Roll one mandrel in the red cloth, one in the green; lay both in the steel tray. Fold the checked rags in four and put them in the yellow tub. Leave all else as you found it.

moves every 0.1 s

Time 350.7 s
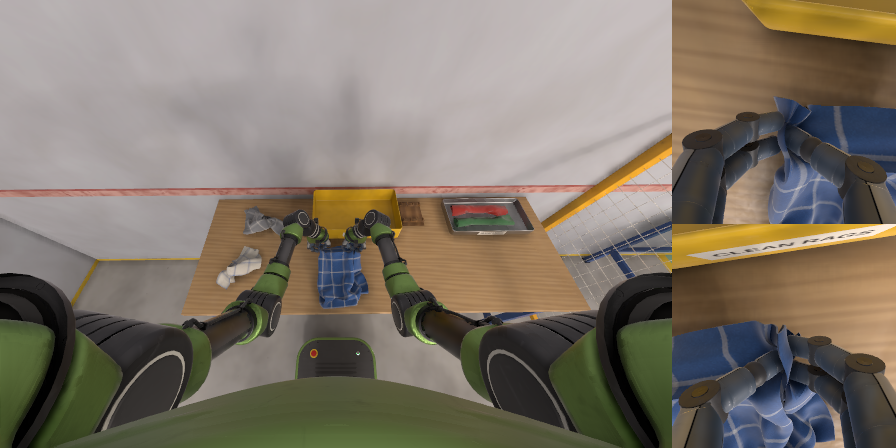C558 R522727361501600499600499497000t500493641i512508644m488507644e552649278 L483727361499600500600501503000t500506642i512492644m488492644e452649277 E500558

R500530527 L498530527
R501525521 L498524522
R501518516 L497518516
R501510509 L497511509
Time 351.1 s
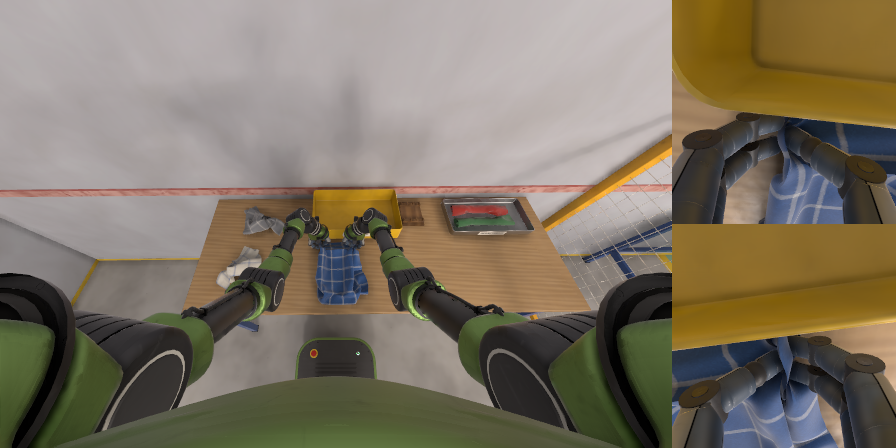C558 R522737369501600500600499497000t500493641i512508644m488507644e551643291 L483736369499600500600501503000t500506642i512492644m488492644e454643290 E500558

L498505503
hold
hold
hold
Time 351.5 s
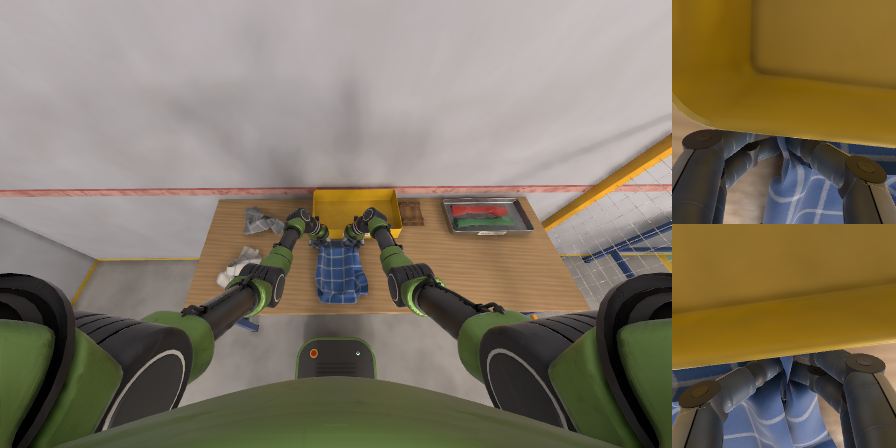C558 R522737371501600500600499497000t500493641i512508644m488507644e551642293 L483737370499600500600501504000t500506642i512492644m488492644e454642293 E500558

R501501498
hold
hold
hold
R501502498 L498502499
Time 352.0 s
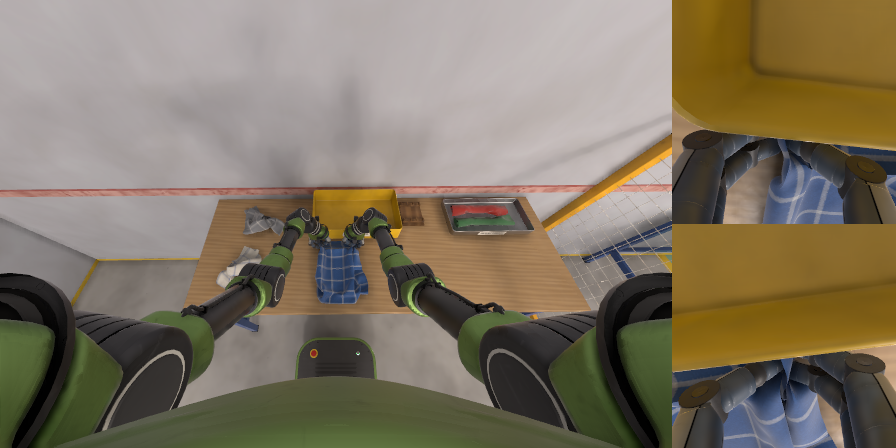C558 R522737370501600500600499497000t500493641i512508644m488507644e551642293 L483737370499600500600501504000t500506642i512492644m488492644e454641293 E500558

R501504498 L498504498
R501505499 L498505499
R501504499t500520489i500484492 L498504499i500517492m500518492
R501503499t500518490i500485493m500486493 Lt500481489m500516493
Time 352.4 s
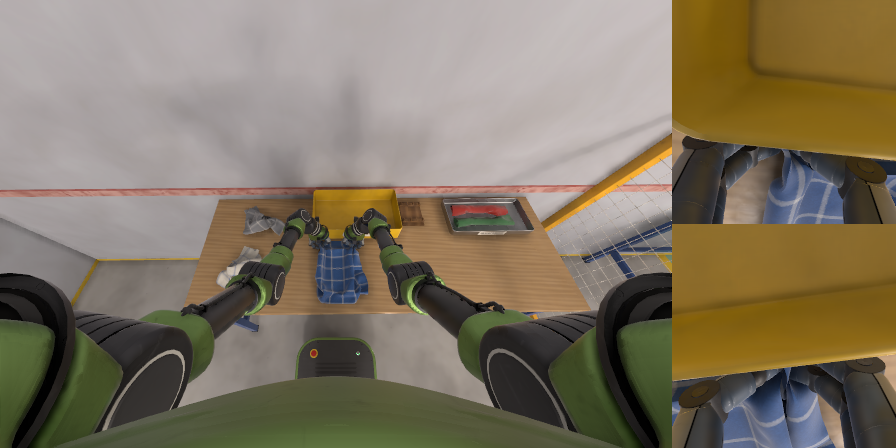C558 R522739370501600500600499497000t500493641i512508644m488507644e550641294 L483739370499600500600501504000t500506642i512492644m488492644e455641294 E500558

Rt500517491i500486494m500487494 Lt500483491i500514494m500514494
R502501499t500512495i500490496m500491497 Lt500487494i500511496m500511496
R503501499t500499501i500501500m500502501 L497500499t500489494i500509496m500510496
R504501499t500491503i500508502m500508502 L496501499t500493497i500506498m500506498
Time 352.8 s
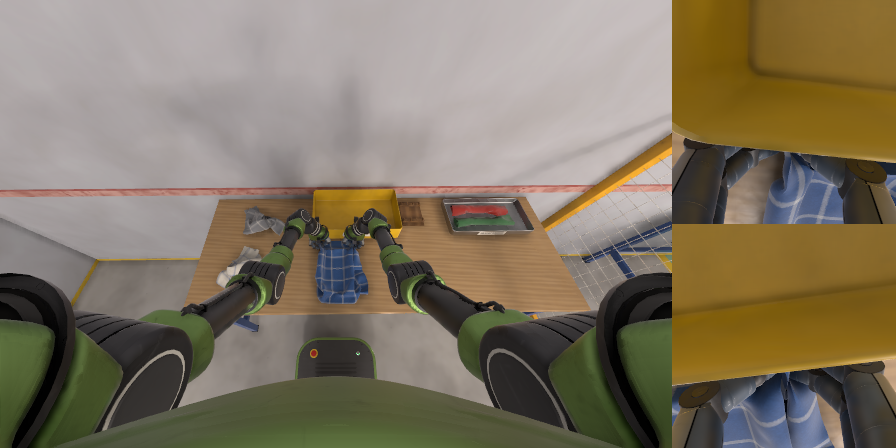C558 R523739371501600500600499497000t500492642i512508644m488508644e550641295 L483739370499600501600501504000t500507642i512492644m488492645e455641295 E500558

R505501498t500489503i500510502m500511502 L496501499t500502501i500498500m500498500
R505500498t500488503i500513503m500512502 L496500498t500509503i500493502m500493502
R505501498t500490502i500512502m500507501 L496500498t500511503i500491502m500491502
R504501498t500488501i500514502m500506500 Lt500512503i500492502m500492502
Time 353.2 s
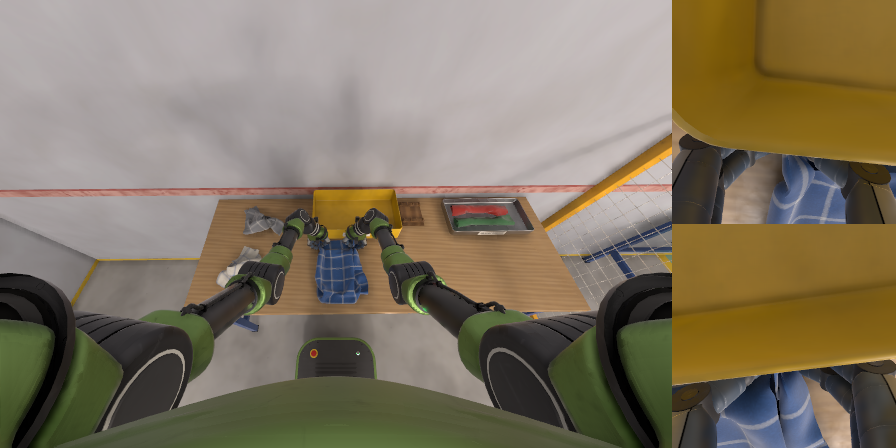C558 R524739371501600500600499497021t500480645i512517646m488519647e551641295 L481739370498600500600502504009t500513644i512487646m488487646e454641294 E500558

R504502498t500489501i500513501 L497500499t500511502i500493501m500495500
R504502498t500489501i500513501m500505500 L497501499t500511502i500493501m500497500
R504502498t500490500i500513500m500506500 L497501499t500511502i500493501m500496500
R504502498t500491500i500511500 L497501499t500509501i500497500
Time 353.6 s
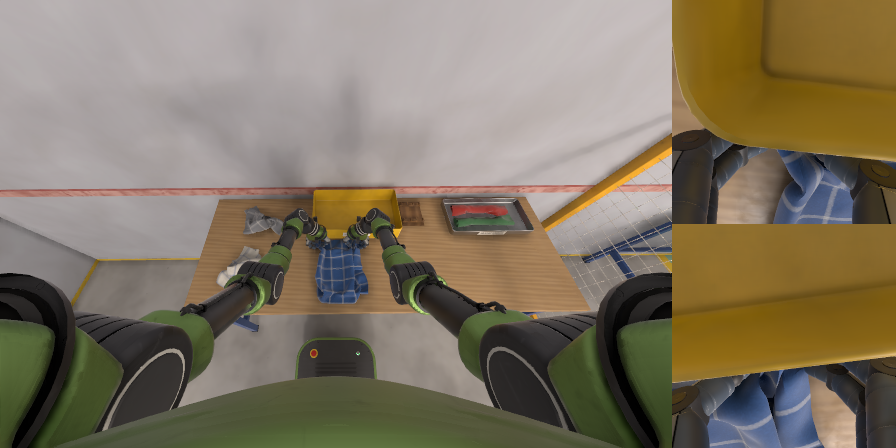C558 R526739371501600500600499497041t500469646i512530646m488525646e552641295 L481739371499600501600501504025t500522645i512479647m488481647e454641295 E500558

R504502498t500491500i500511500m500506500 L497502498t500510501i500497500m500496500
R504502497 L497502498
R504502497t500493500i500508501m500506500 L497502498t500508501i500497500m500496500
R504502497t500495500i500505501 L497502498t500506500
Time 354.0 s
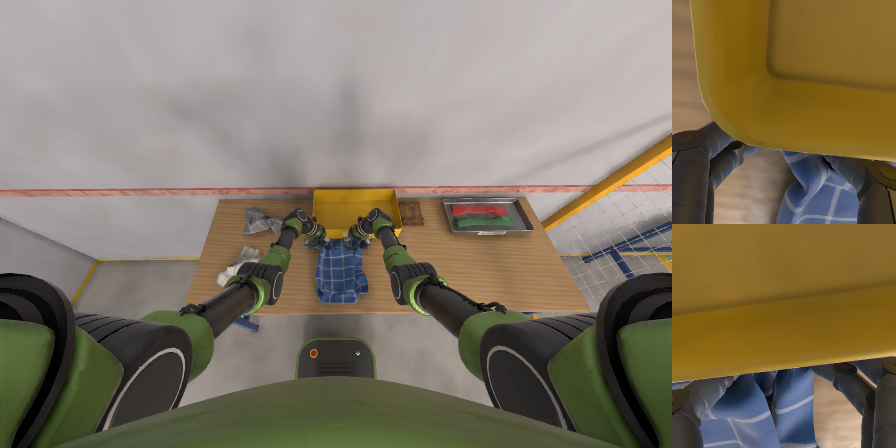C558 R527739371501600500600499497055t500462646i512538646m488530647e552641294 L480739371499600501600501504033t500528646i512477647m488478647e453641294 E500558

R504502498i500506500m500498500 L497502498t500507500i500497500m500496500
R504502498t500503500i500497500m500504500
R504502498t500502500i500499500m500499500 L498501498t500506501i500495500m500496500
R505502497m500502500 L497501498i500495500
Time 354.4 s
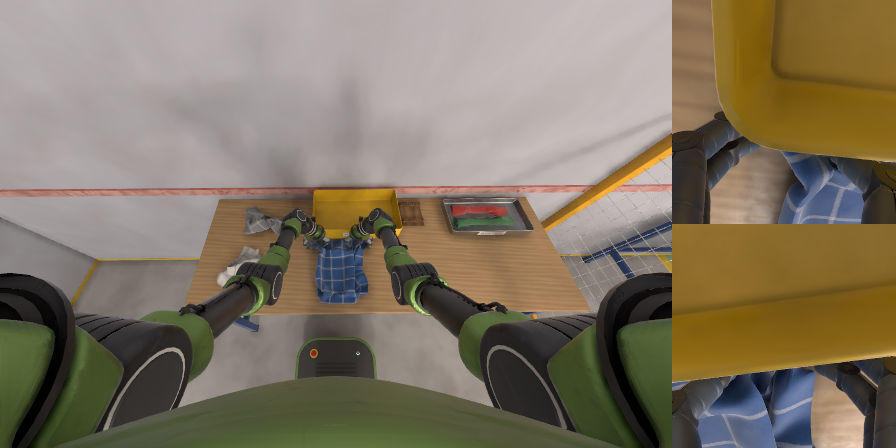C558 R528739371501600500600499497060t500459645i512540646m488532647e553641294 L479739371499600501600501504041t500532645i512475647m488474647e453641294 E500558

R505502497t500498500i500502500m500506500 Lt500505501i500493500m500496500
R505502497t500497500i500504500m500509500 L497502498t500504500i500497500
R504502498t500498500i500504501 L497502498t500504500i500497500m500496500
R504502498t500495500i500507501m500508500 L497502498
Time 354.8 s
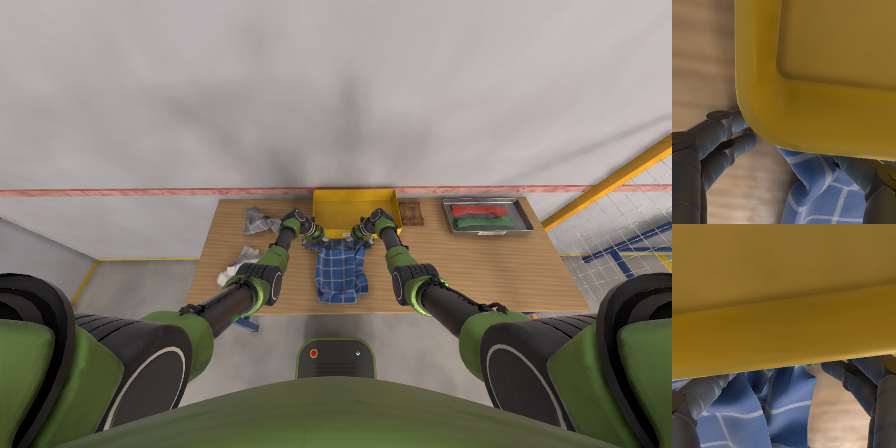C558 R530739371501600500600499497065t500457645i512540646m488540647e553642294 L478739371499600501600501504050t500536646i512469647m488469647e453641294 E500558

R504502498i500507501m500505500 L497501498t500504500i500497500m500496500
R505502498t500492500i500511500m500506500 L497501498t500503500
R505502497t500494500i500510500 L497501498t500504500i500496500m500496500
R505502497t500491500i500513500m500506500 L497501498t500502500
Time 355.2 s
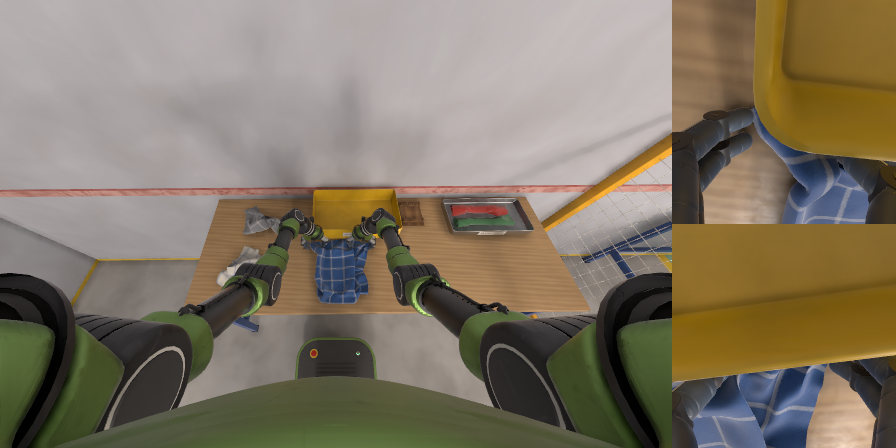C558 R531739371502600500600498497079t500451645i512547646m488546647e554642294 L477739370499600501600501504056t500539645i512466647m488466647e452641294 E500558

R504502497t500493500i500511500 L497501498
hold
Lt500499500
Rt500503500i500498500m500496500 Lt500498500
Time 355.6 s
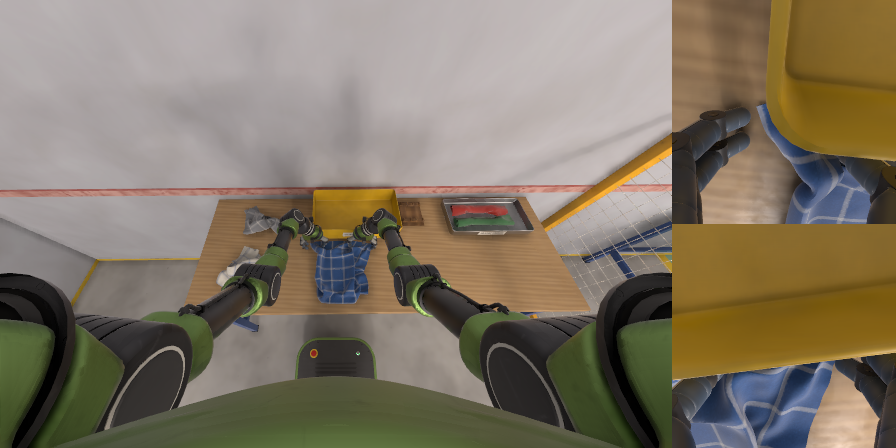C558 R532739371502600500600498497090t500445646i512554647m488551647e554642293 L476739370499600501600501504060t500541645i512464647m488464647e452642293 E500558

Rt500512500i500491500m500491500 Lt500497500
Rt500519500i500485501m500486500 Lt500496500
Rt500519499i500485500m500486499
Rt500512499i500488500m500490499 Lt500497500
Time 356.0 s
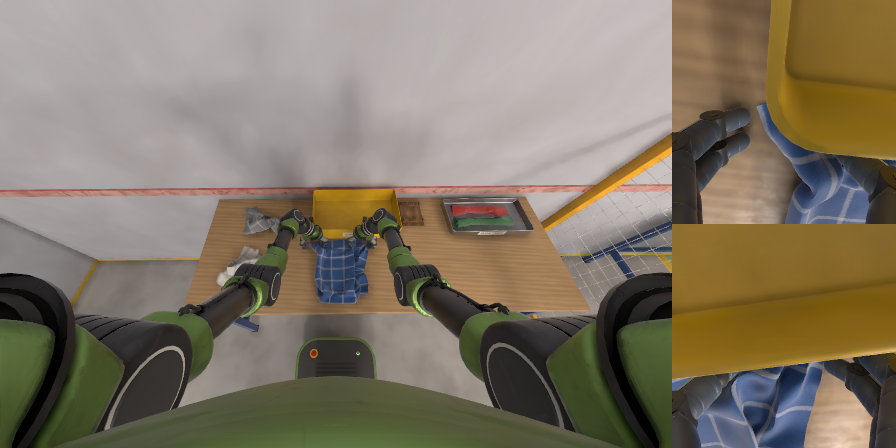C558 R533739371502600500600498497064t500461645i512544647m488539646e554642294 L476739370499600501600501504058t500539645i512464647m488464647e452642293 E500558

Rt500507499i500489499m500492499 Lt500497501
Ri500491500m500494500
Rt500504500i500494500m500496500 Lt500496500
Ri500496500
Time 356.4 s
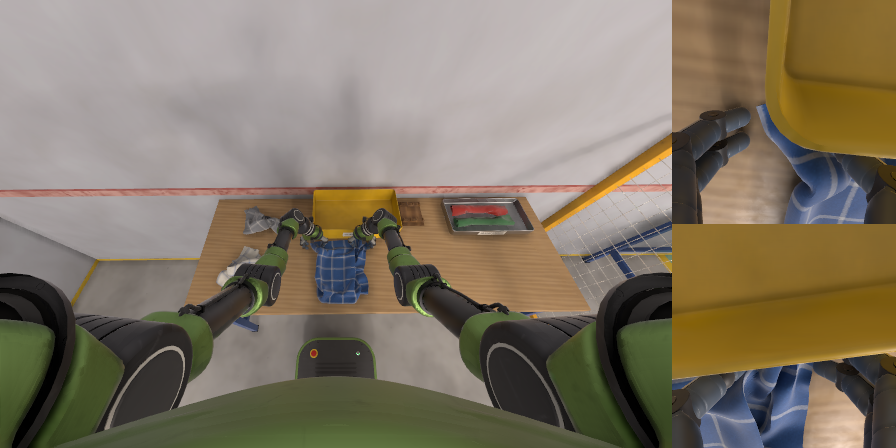C558 R532739371502600500600498497053t500464645i512536646m488531646e554642294 L476739370499600501600501503057t500538646i512464647m488464647e452642293 E500558

hold
R500501498t500502500i500498500
R500495497m500501501 L499498498
R500487496i500499501 L498493498t500496500
R500478493t500501500 L499486497t500497500
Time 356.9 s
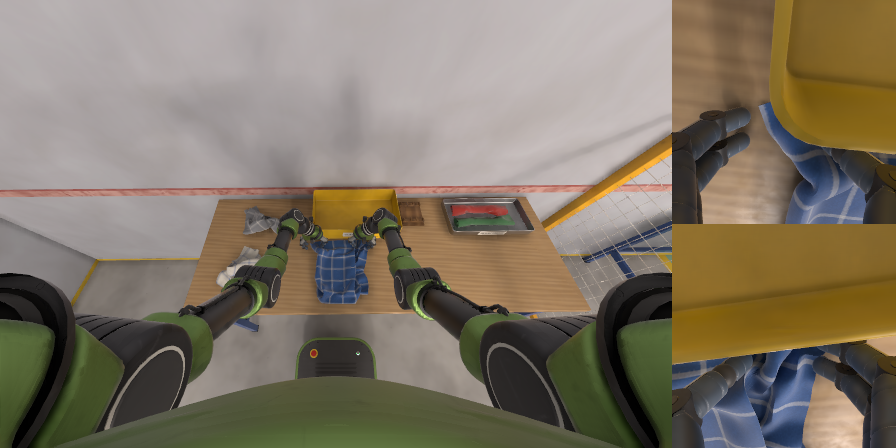C558 R532736370502600500600498497051t500465645i512534646m488531647e554643291 L476738370499600500600501504054t500535646i512464647m488464647e452642292 E500558

R500471489500502500500t500499500i500502500m500504500 L500479496t500501500
R499469476500504500500t500490500i500510500m500513500 L500477492
R499470462500506500500t500484500i500516500m500519500 L500478489500499500500
R499473449500507500500i500514500 L500480485t500502500
